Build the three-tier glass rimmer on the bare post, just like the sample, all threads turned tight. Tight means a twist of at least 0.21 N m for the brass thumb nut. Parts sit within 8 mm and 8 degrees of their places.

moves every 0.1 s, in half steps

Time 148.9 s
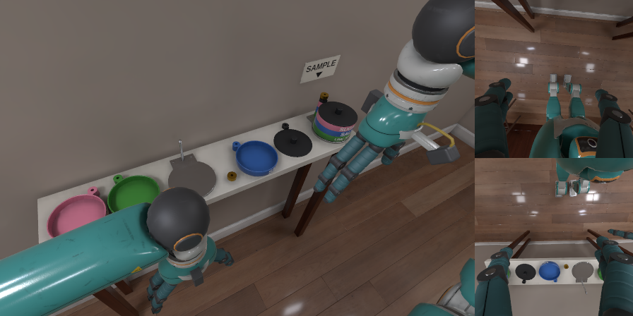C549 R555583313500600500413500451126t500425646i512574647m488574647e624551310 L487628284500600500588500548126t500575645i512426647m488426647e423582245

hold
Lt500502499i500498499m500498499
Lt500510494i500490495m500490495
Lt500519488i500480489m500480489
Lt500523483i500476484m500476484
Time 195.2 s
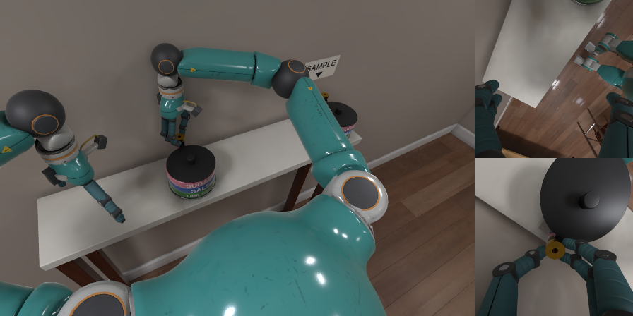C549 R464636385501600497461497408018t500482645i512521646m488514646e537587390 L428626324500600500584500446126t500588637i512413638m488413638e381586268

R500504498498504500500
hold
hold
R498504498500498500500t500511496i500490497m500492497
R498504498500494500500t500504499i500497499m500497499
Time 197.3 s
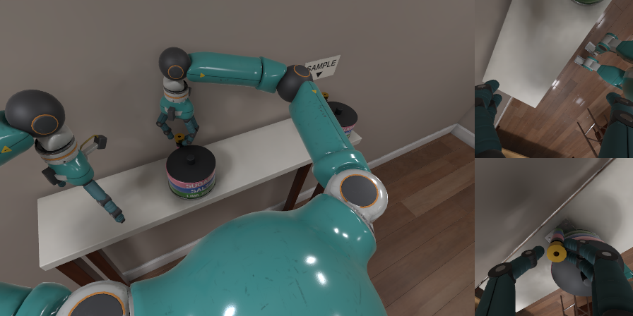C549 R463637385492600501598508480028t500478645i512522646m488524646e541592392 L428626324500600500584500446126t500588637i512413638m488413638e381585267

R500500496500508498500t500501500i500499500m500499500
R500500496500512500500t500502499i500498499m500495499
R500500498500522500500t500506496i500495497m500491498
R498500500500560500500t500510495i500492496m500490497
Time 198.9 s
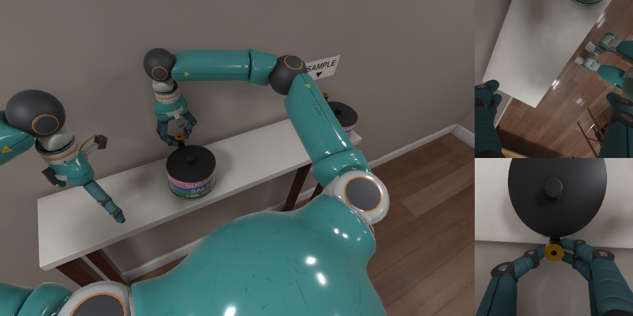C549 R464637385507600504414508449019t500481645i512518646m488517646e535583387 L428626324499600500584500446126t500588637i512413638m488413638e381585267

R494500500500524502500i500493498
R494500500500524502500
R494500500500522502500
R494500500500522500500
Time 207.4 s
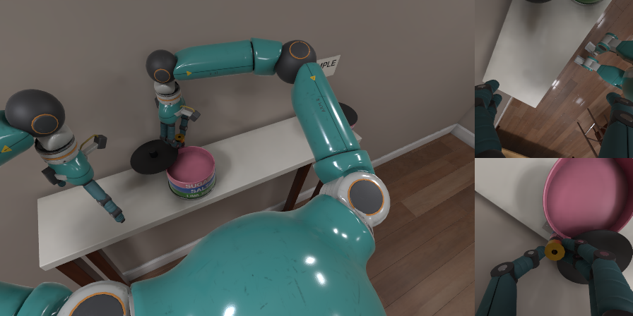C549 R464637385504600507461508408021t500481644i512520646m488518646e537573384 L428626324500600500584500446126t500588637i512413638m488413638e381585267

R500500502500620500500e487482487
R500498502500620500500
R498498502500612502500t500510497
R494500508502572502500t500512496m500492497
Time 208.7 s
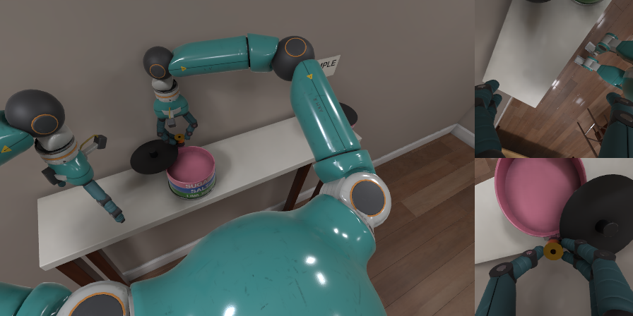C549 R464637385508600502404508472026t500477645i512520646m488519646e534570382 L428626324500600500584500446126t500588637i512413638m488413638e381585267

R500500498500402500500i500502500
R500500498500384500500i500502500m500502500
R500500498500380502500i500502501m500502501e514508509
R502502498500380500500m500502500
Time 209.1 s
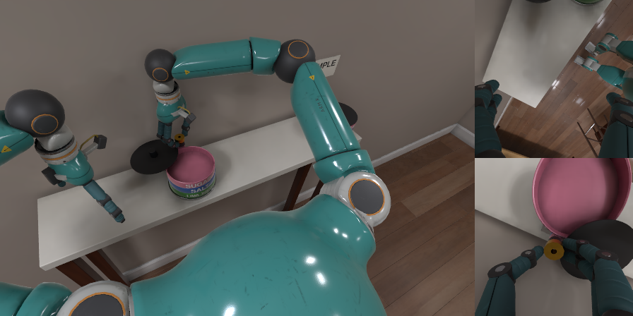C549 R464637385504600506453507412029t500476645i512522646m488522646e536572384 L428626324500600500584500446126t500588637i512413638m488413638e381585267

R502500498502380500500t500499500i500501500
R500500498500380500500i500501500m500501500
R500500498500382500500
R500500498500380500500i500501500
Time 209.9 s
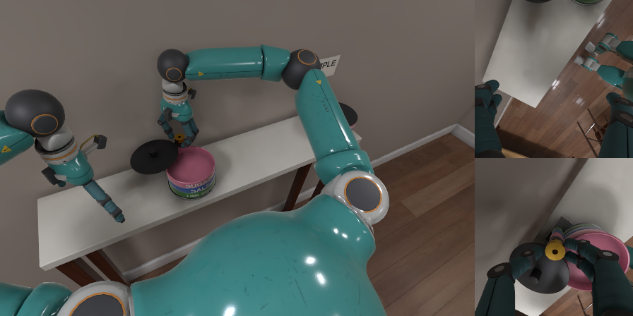C549 R464637384493600503591507460032t500475645i512524646m488524646e542581389 L428625324500600500584500446126t500588637i512413638m488413638e381585267

R500500500
hold
hold
hold
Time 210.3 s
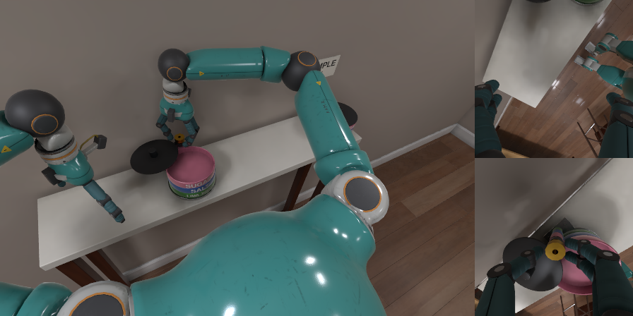C549 R464637384493600502598507480032t500475645i512525646m488524646e543581389 L428626324500600500584500446126t500588637i512413638m488413638e381585267

R500500500500502500500t500504500i500496500m500496500
R500500502500506500500t500512500i500489500m500489500
R500500502500512500500i500489500m500489500
R498500500500524502500t500500499i500500499m500501500
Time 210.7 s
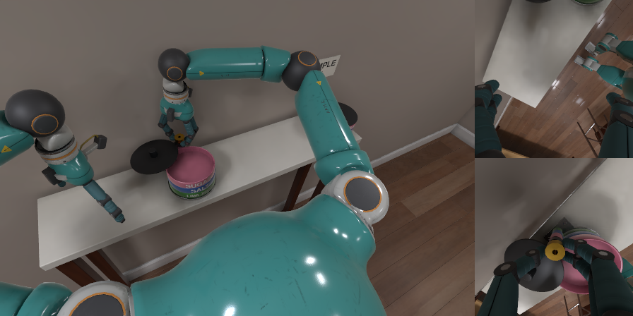C549 R464637384493600502596508473021t500481647i512520648m488519647e543581389 L428625324500600500584500446126t500588637i512413638m488413638e381585267

R498500500500560500500t500503497i500497498m500499498
R498500502500598500500t500509495i500492496m500494496e489476489
R500500502500616500500t500511495i500491497m500492497
R500500502500618500500t500512496i500489497m500490497
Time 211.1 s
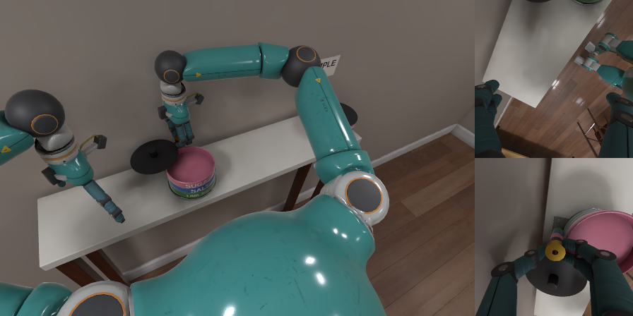C549 R464637384496600507556508417021t500481644i512520646m488519646e541577387 L428626324500600500584500446126t500588637i512413638m488413638e381585267

R500498502500620500500m500491498
R500498502500620500500m500492498
R500500502500620500500e483478485
R500500502500620500500m500491497
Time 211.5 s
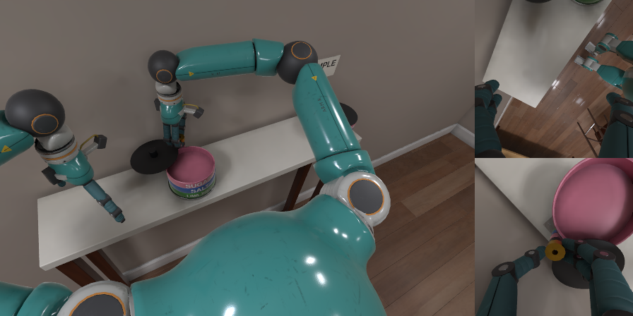C549 R464637385503600507471508405021t500481645i512520646m488518646e538574385 L428625324499600500584500446126t500588637i512413638m488413638e381585267

R500500502500620500500
R498500502500618500500
R498500502500620500500
R498498502500612502500
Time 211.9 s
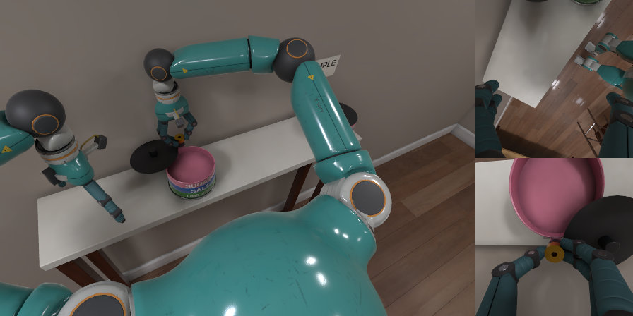C549 R465637384508600502409508460019t500481645i512516646m488519646e535571382 L428625324499600500584500446126t500588637i512413638m488413638e381585267

R494498508502572502500t500513495i500494497
R493500512502530502500i500498499
hold
R497500510
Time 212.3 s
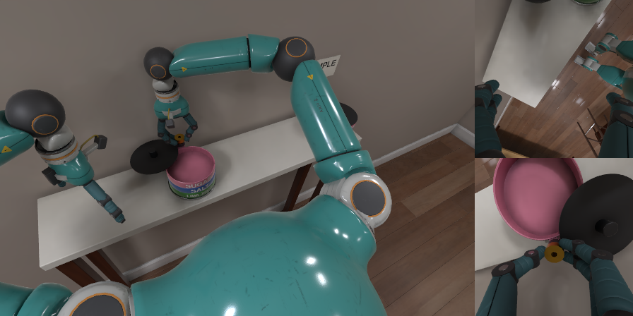C549 R465637384508600500402508481019t500481645i512516645m488518646e534570382 L428625324499600500584500446126t500588637i512413638m488413638e381585267

Rt500510496m500493498
R497500510502496500500t500503499i500499500m500498500
R496500508502492500500t500499500i500501500m500501500
R496500508502488500500t500498500i500502500m500502500
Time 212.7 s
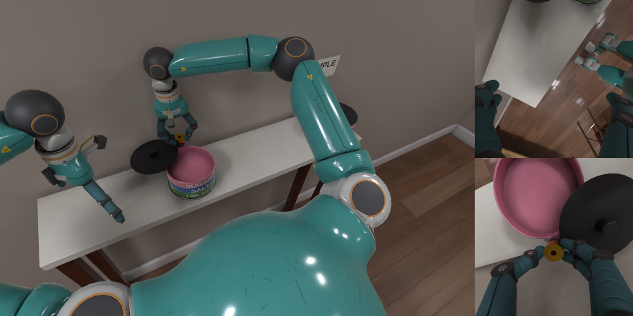C549 R464637384508600501403508479022t500479645i512517646m488519646e534570382 L428625324500600500584500446126t500588637i512413638m488413638e381585267

R498500506500476502500t500497500i500502500m500504500
R498502502500440502500i500502500
R500502500500402500500t500498500i500501499e506506506
R500502498502384500500
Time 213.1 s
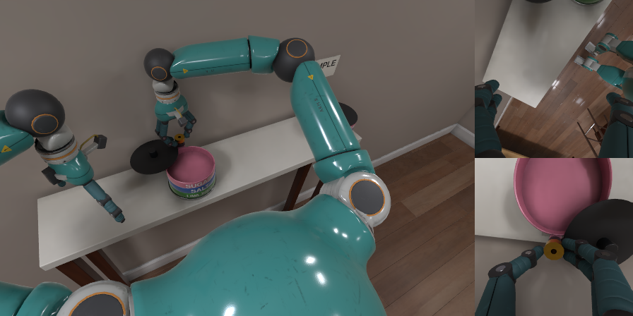C549 R464637385506600505426508433029t500476646i512521646m488522646e535571383 L428625324500600500584500446126t500588637i512413638m488413638e381585267

R500500498502380500500
R502500498500380500500
R502500498500380500500
R500500498500380500500
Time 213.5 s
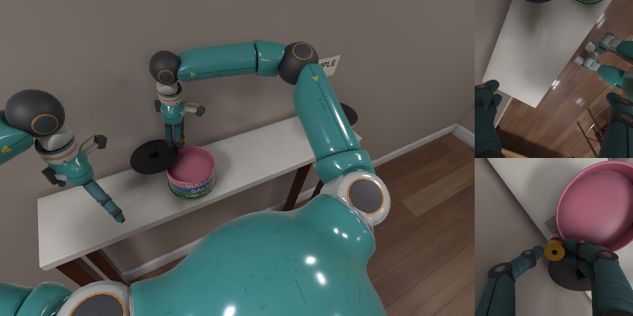C549 R464637385499600508506508400030t500475646i512521645m488522646e538574385 L428626324500600500584500446126t500588637i512413638m488413638e381585267

R500500498500382500500e517514511
R500500498500380500500
R500500498500380500500
R500500498500382500500
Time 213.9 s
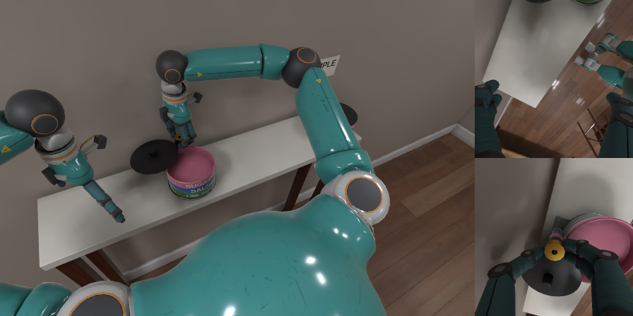C549 R464637384494600504580508441030t500475646i512522645m488522646e542579388 L428626324500600500584500446126t500588637i512413638m488413638e381585267

R500500498502388500500
R500500500502428500500
R500500500500474500500i500498500
hold
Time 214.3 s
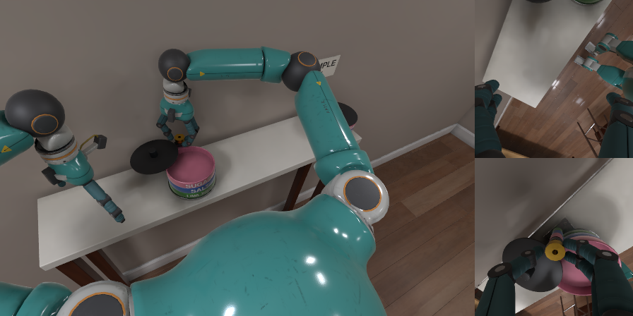C549 R464637384492600502598508480030t500475646i512521646m488522646e543582390 L428626324500600500584500446126t500588637i512413638m488413638e381585267

hold
R498500500500502500500t500509500i500502501m500493501
R498500500500506500500t500502499i500501500m500499500
R498500500500512500500t500505498i500497500m500497499
R500500500500524500500t500507496i500493498m500495497
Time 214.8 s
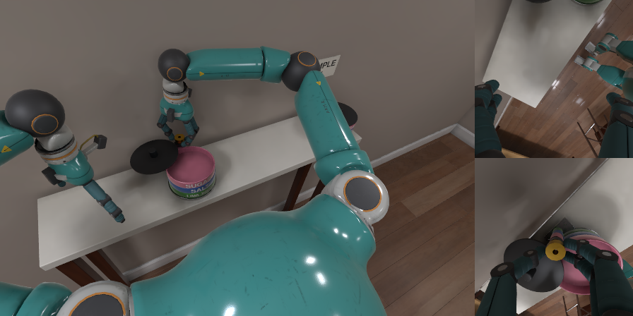C549 R464637384493600502597508477025t500479645i512523646m488521647e543582389 L428626324500600500584500446126t500588637i512413638m488413638e381585267

R500500502500560500500t500504498i500495499m500496498e498480492
R500500502500596500500t500502499i500497499m500498499
R500500502500616500500t500503499i500496499m500497499
R498500500500620502500t500505499i500495499m500496499
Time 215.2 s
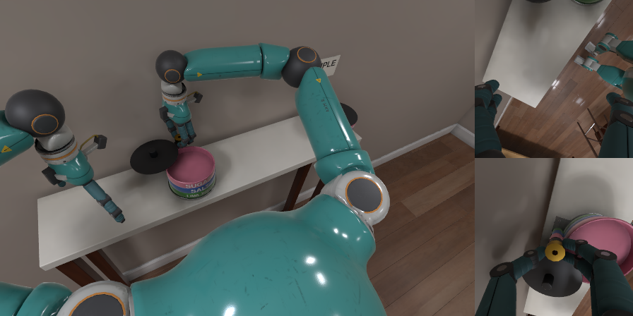C549 R464637384495600506565508424022t500481644i512520646m488519645e541578388 L428626324500600500584500446126t500588637i512413638m488413638e381585267

R498500502500620500500
R498500502498620500500t500507498i500494498m500495499
R498500502500620500500t500508498i500492498m500494499e483480485
R498500502500620500500t500509497m500492498
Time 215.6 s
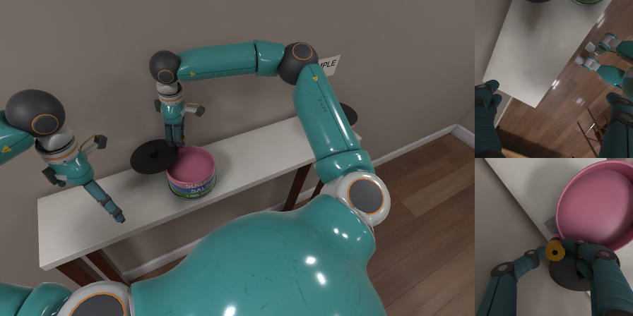C549 R464637385502600508482508402021t500482644i512520646m488519646e538574385 L428626324499600500584500446126t500588637i512413638m488413638e381585267

R498500502500620500500t500510497i500491498
R498500502500620500500t500510496
R496500502500620500500t500512496i500490497m500493498
R496500504500612500500e489486489
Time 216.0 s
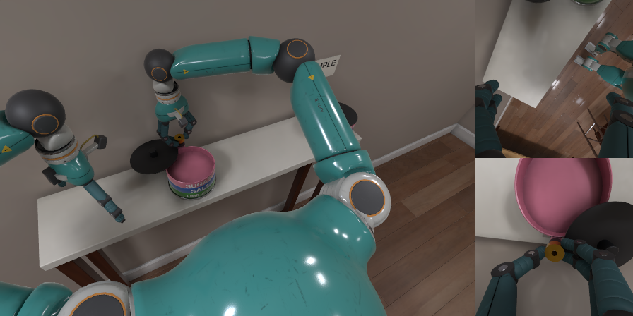C549 R465637384508600503413508451019t500481645i512517646m488518646e535571382 L428625324499600500584500446126t500588637i512413638m488413638e381585267

R494500508502574502500i500494498
Ri500495498m500490497
hold
Ri500493498m500493498
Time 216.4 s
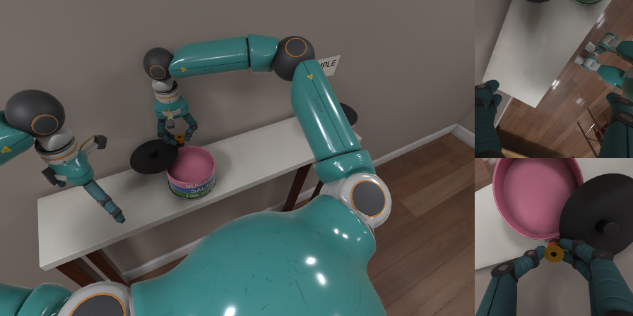C549 R465637384508600501402508481019t500480645i512516645m488517646e534570381 L428625324499600500584500446126t500588637i512413638m488413638e381585267

Rt500510496i500495498m500494498
R497500510502498500500t500503499i500498500m500498500
R497500510500494500500t500499500i500501500m500501500
R496500508500488502500t500498500i500502500m500503500
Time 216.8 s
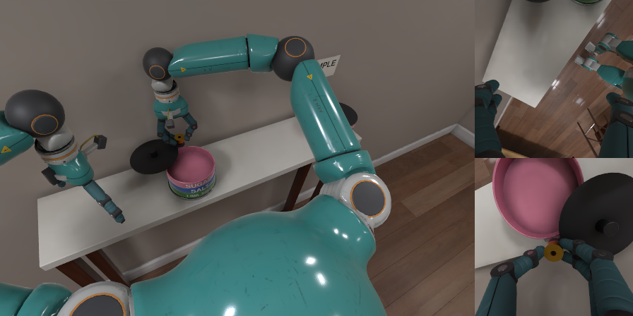C549 R464637385508600501403508479022t500478645i512517646m488517646e534570381 L428625324500600500584500446126t500588637i512413638m488413638e381585267

R498502506500476502500t500497500i500503500m500504500
R500502502500440500500i500502500m500504500
R500502498500402500500
R500500498502384500500i500500499
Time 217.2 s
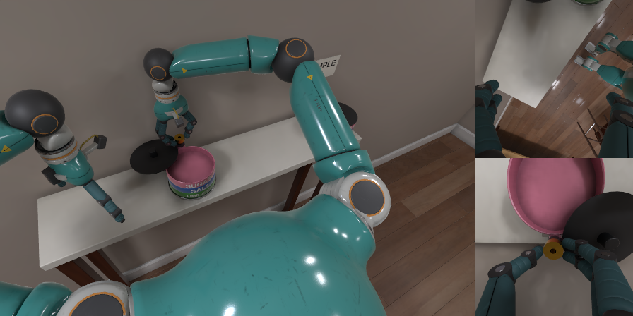C549 R464637385506600504420508441028t500476645i512521646m488521646e535572383 L428626324500600500584500446126t500588637i512413638m488413638e381585267

R502500498502380500500i500501500m500501500
R502500498500380500500e517510511
R500500498500380500500
R500500498500382500500i500501500m500501500
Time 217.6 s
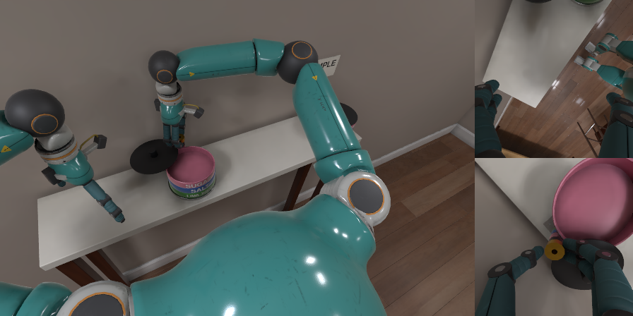C549 R464637385500600508495508400029t500476645i512522646m488522646e538574385 L428625324500600500584500446126t500588637i512413638m488413638e381585267

R500500498500380500500
R500500498500380500500
R500500498500380500500t500499500
R500500498502382500500i500501501m500501501e514516509
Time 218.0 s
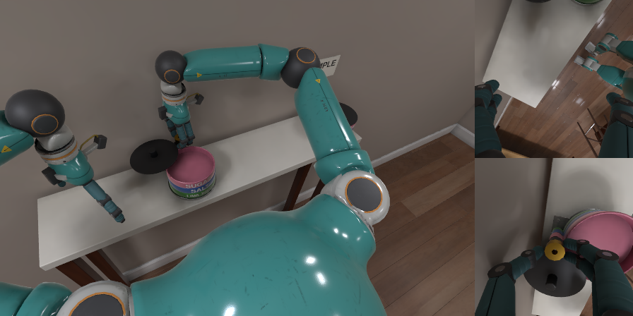C549 R464637384494600505574508433030t500475645i512523646m488523646e542579388 L428626324500600500584500446126t500588637i512413638m488413638e381585267

R500500498500388500500
R500500500500430500500
R500502500500474500500
R500500500
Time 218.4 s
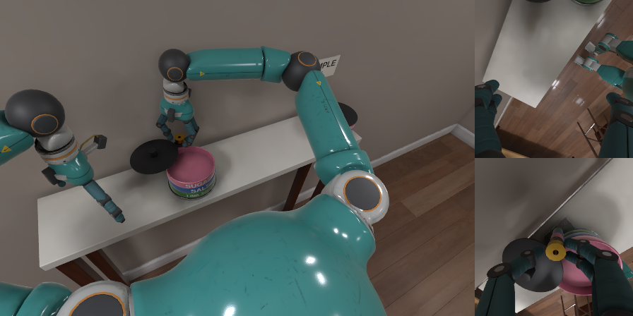C549 R464637384492600502598508480032t500475645i512524647m488524647e543582389 L428626324500600500584500446126t500588637i512413638m488413638e381585267

Ri500501500
Rt500504500i500495500m500495500
R500500500500502500500t500512500i500488500m500488500
R500500500500506500500t500505500i500498500m500498500
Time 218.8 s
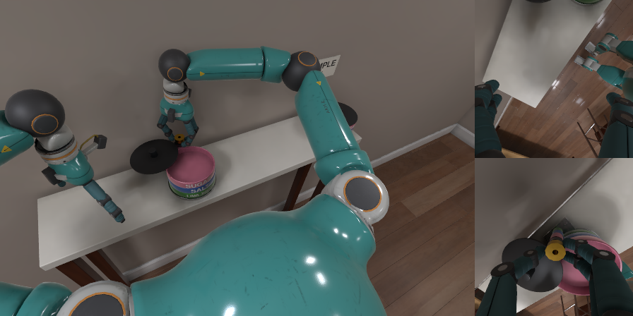C549 R464637384492600502597508479022t500480646i512521648m488519647e543582389 L428625324500600500584500446126t500588637i512413638m488413638e381585267

R500500500500512500500t500501499i500498499m500499499
R498500502500524500500t500505497i500494497m500495497
R498500502500560500500t500511495i500490496m500491496
R500500500500598500500
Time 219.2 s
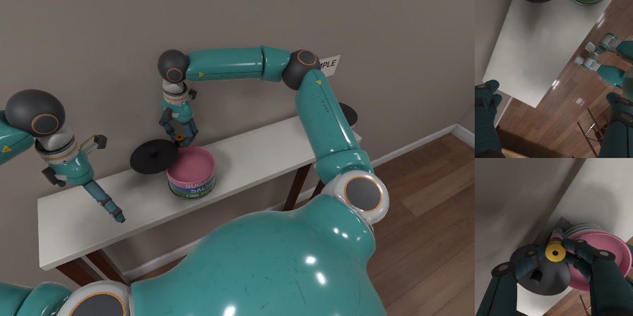C549 R464637384493600503590508457021t500481644i512520646m488519646e542581389 L428626324500600500584500446126t500588637i512413638m488413638e381585267

R500498500500616500500t500511496i500489497m500489497e489472487
R498498500500618500500
R498498500500620500500
R498498502500620500500
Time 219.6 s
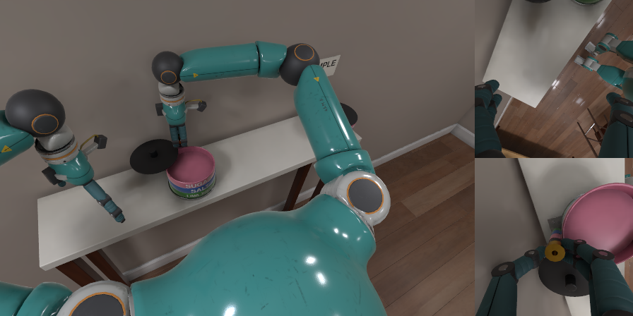C549 R464637385499600508515508401020t500481645i512519647m488518646e540576386 L428625324499600500584500446126t500588637i512413638m488413638e381585267

R498498502500620500500
R498500502500620500500
R498500502500620500500e481482485
R498500502500620500500
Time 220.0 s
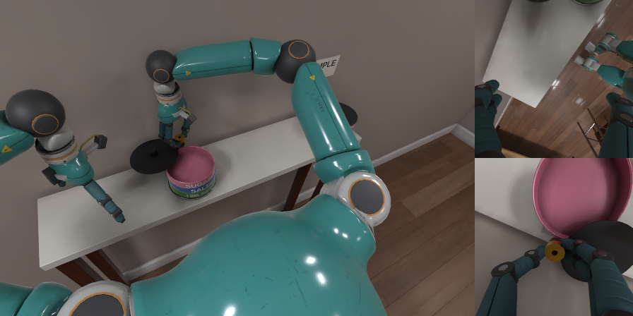C549 R464637385506600505434508426020t500481645i512518647m488518646e536573384 L428626324499600500584500446126t500588637i512413638m488413638e381585267

R498498504500622500500
R498500504500612500500
R496498508502572502500t500513495i500494497m500488496
R495498514504530502500i500497498m500488496
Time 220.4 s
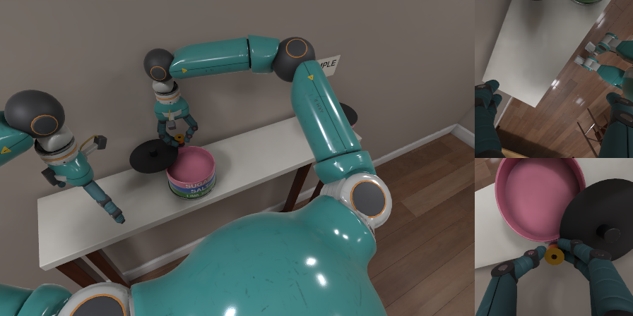C549 R465638383508600500403508479019t500480645i512513645m488521647e534570382 L428625324499600500584500446126t500588637i512413638m488413638e381585267

Ri500499499m500486495
Rt500513495i500495498m500488496
Rt500510496i500497498m500491497
Rt500503499i500499499m500497499
Rt500499500i500501500m500501500
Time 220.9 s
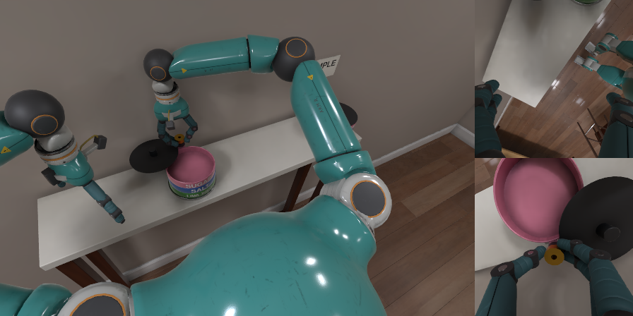C549 R465638383508600500402508480020t500479645i512513645m488521647e534570382 L428625324499600500584500446126t500588637i512413638m488413638e381585267

R495496518t500498500i500503500m500502500
R495494518t500497500i500504500m500504500
R499496512t500497500i500505500m500505500
R498492504500498500500t500492500i500512500m500507500
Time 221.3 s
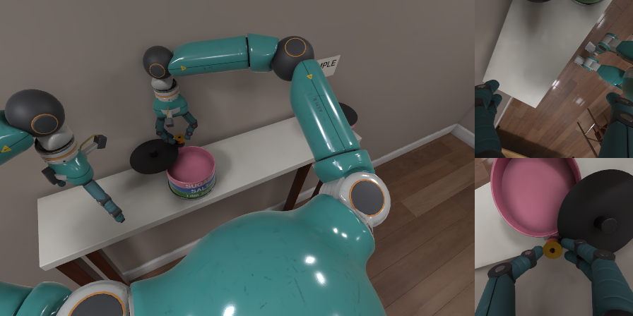C549 R464637385508600501402508481029t500476645i512519646m488524647e534570382 L428626324500600500584500446126t500588637i512413638m488413638e381585267

R490480495500492500500i500513500
R477470485498480502500t500496500i500510501
R455476472496458506500i500503501
R438492463496440508500
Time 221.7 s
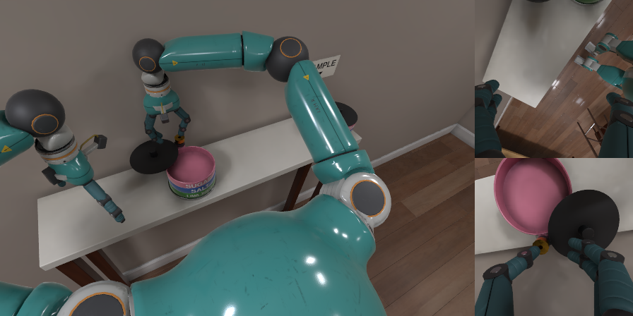C549 R457632381504600501408504460043t500470645i512530647m488529647e530569380 L428626324499600500584500446126t500588637i512413638m488413638e381585267

R432510461496436508500
R438524465496442508500
R463542478498464504500
R486548493500486502500
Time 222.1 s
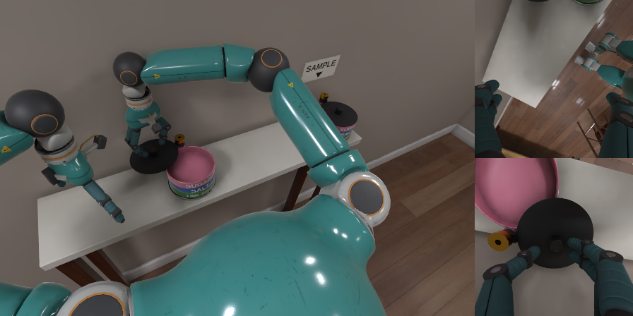C549 R446638375501600500427501431043t500470645i512529647m488529647e521575377 L428626324500600500584500446126t500588637i512413638m488413638e381585267

R500532500
R500512500
hold
hold
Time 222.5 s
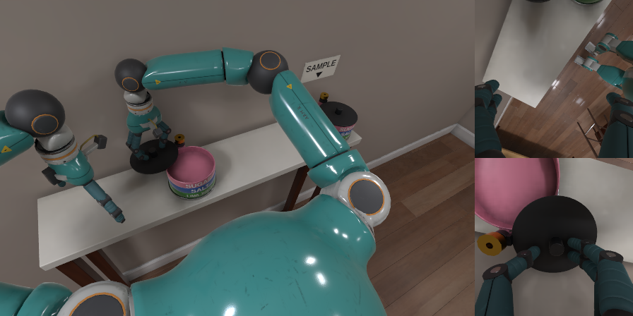C549 R446640375500600500428500431043t500470645i512529647m488529647e521576378 L428625324499600500584500446126t500588637i512413638m488413638e381585267

R502506498t500504500i500495500m500495500
R504508496
Rt500504500i500495500m500495500
R502508496t500504500i500495500m500495500
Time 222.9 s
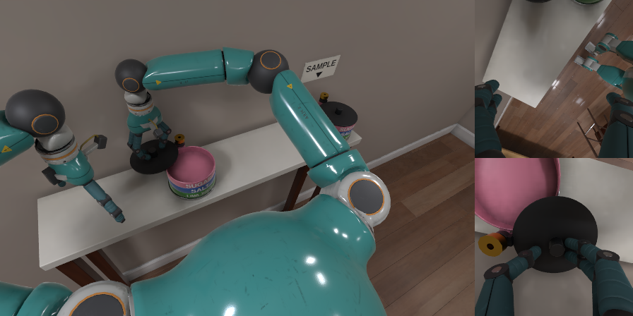C549 R447640375500600501428501431036t500471645i512525647m488525647e521576378 L428626324500600500584500446126t500588637i512413638m488413638e381585267

Rt500504500i500495500m500495500
Rt500504500i500495500m500495500
Rt500504500i500495500m500495500
Ri500499500m500495500
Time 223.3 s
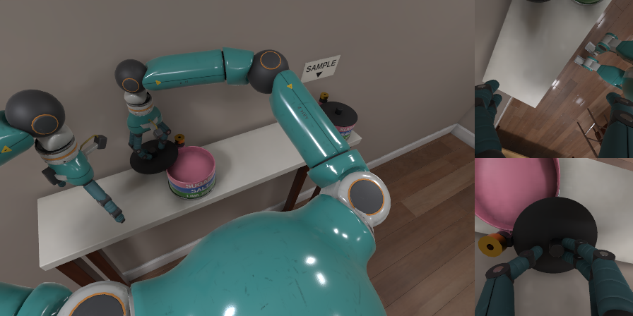C549 R447640374500600501428501431028t500474645i512520647m488518647e521576378 L428626324500600500584500446126t500588637i512413638m488413638e381585267

Rt500504501m500495500
R502508498t500499501m500494500
R506508492498492502500t500499500m500494500
R509508486498478502500m500494500
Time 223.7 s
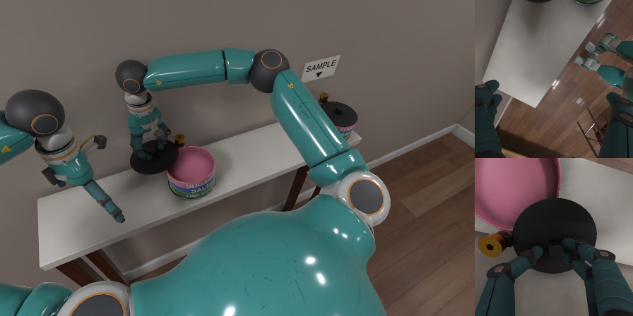C549 R447640374500600501429501429026t500474645i512521647m488513647e521576378 L428626324500600500584500446126t500588637i512413638m488413638e381585267

R519506477498462500500m500494500
R527502471498450500500t500504500i500496499m500497499
R533500472498444500500t500508498i500493498m500495497e527490511
R535498476500442500500t500512497i500490497m500492496e529494513
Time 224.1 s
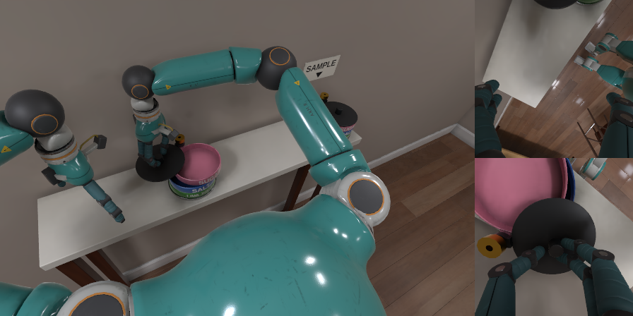C549 R452640368500600500462500407017t500479644i512519646m488509646e525575380 L428625324500600500584500446126t500588637i512413638m488413638e381585267

R539498480500442500500t500505499i500494498m500496498e529498515
R541498484500440498500t500502499i500494498m500497498
R544498490500440500500t500501499i500494498m500497498
R544502496500440500500t500503499i500493498m500496498
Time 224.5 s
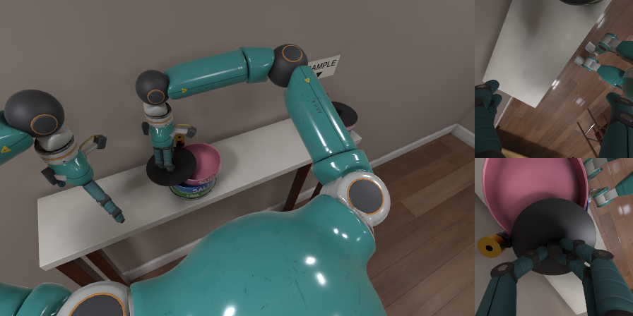C549 R461640364499600500506500400011t500483643i512517646m488507645e532575383 L428625324500600500584500446126t500588637i512413638m488413638e381585267

R544500500500442500500
R544500506500442498500t500504500i500492498m500495499
R543500510500442498500
R539502512500446500500t500504499i500491498m500494498
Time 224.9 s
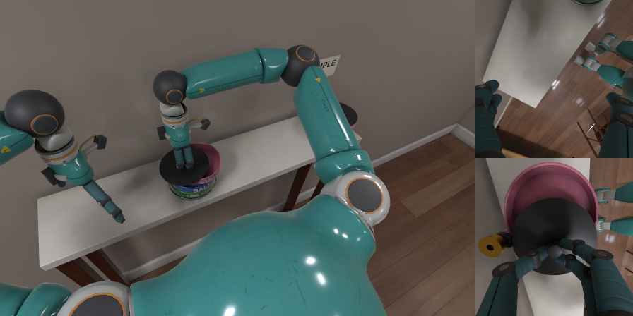C549 R470639364500600500547500412010t500484643i512516646m488506645e540577387 L428625324500600500584500446126t500588637i512413638m488413638e381585267

R531502512500456500500t500505499i500490498m500494498
R523504513502470498500
R512504509502484498500t500506498
Ri500490497
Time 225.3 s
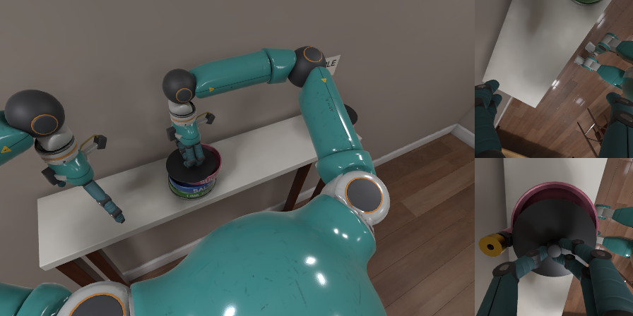C549 R474639365500600500563500423009t500484644i512516646m488504645e545578389 L428625324500600500584500446126t500588637i512413638m488413638e381585267

R500504504500500500500
hold
hold
R502502504
R504500504500500500500
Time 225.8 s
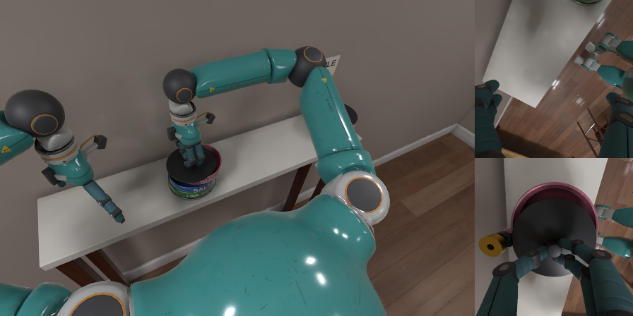C549 R474639366500600500564500423009t500484644i512516646m488504645e545578389 L428626324500600500584500446126t500588637i512413638m488413638e381585267

R508500508500496500500
R515500511500492500500
R519500513500490500500
R519502515500490500500
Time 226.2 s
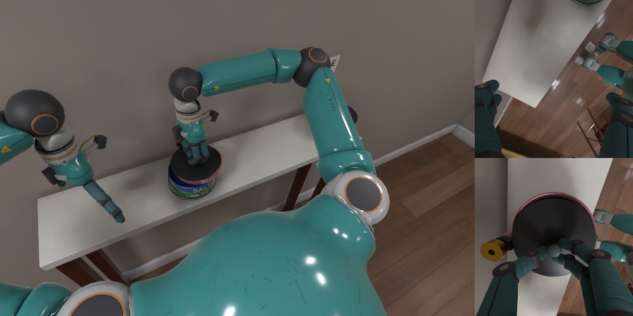C549 R477639367500600500569500427009t500484644i512515646m488504645e548579390 L428625324500600500584500446126t500588637i512413638m488413638e381585267

R515502513500490500500
R509502510
R504504506500498500500
hold
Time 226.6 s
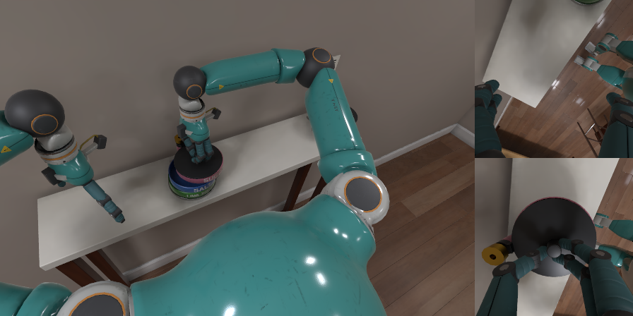C549 R478639369500600500572500430009t500484644i512515646m488504645e550579390 L428625324500600500584500446126t500588637i512413638m488413638e381585267

hold
hold
R500502502t500504499i500495499m500498500
R500500502t500499500i500499500m500499500
Rt500498500i500501500m500501500
